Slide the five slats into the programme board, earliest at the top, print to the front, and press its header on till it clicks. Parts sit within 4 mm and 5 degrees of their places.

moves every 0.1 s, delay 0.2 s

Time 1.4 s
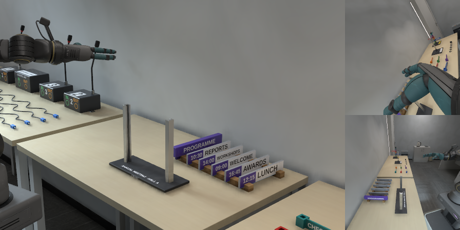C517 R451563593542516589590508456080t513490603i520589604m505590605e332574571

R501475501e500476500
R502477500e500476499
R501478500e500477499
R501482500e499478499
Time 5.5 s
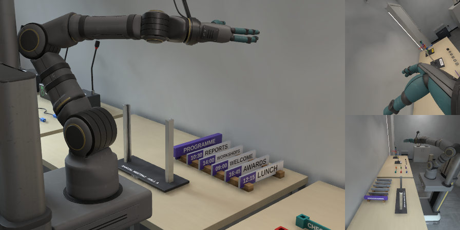C517 R546543555564500577575523438080t513490603i520589604m505590605e422551556

R549517526548507515500e540476474
R547531530552509521500e546478472
R541546535555511528500e550483472
R532560542557512535500e553488475
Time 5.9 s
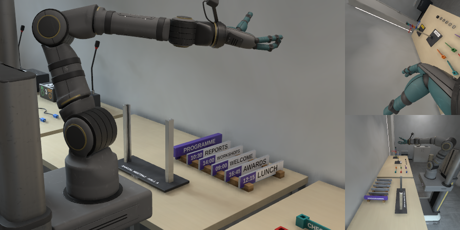C517 R563543563571469563566561456080t513490603i520589604m505590605e434542548

R518571551556513542500e556493476
R501578560552513548500
R482578568547512553500
R464572573542511557500e556509483
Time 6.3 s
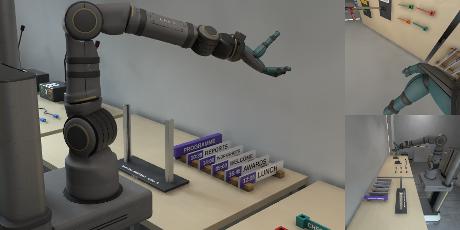C517 R576560574589467530534594502080t513490603i520589604m505590605e454537538

R449558573537508558500
R439541568531505557500
R435524561526502554500
R437510551520500549500
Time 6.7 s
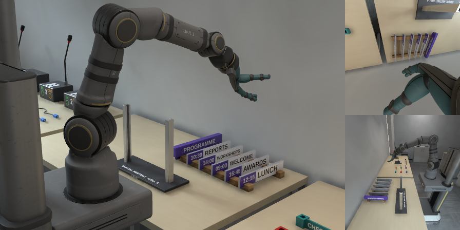C517 R565593602594533509469572563080t513490603i520589604m505590605e474539532

R444499540516498542500
R455493529512497533500e526516494
R468491519509497524500e519513495
R482493510505498514500e512508497
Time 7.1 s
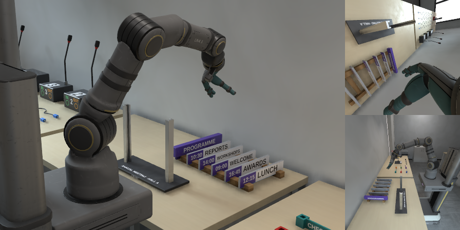C517 R540601623556579524440519577080t513490603i520589604m505590605e487545530

Re505504499
R499499501
hold
hold
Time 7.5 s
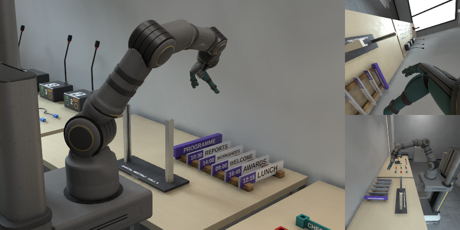C517 R530599629536587532436499577080t513490603i520589604m505590605e493548529

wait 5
R507502501t500505501i500492501m500494500
R514504502t500511501i500486501m500489500
R524509503500499501500t500512501i500486501m500488500
R531513505t500513500i500489500m500488500
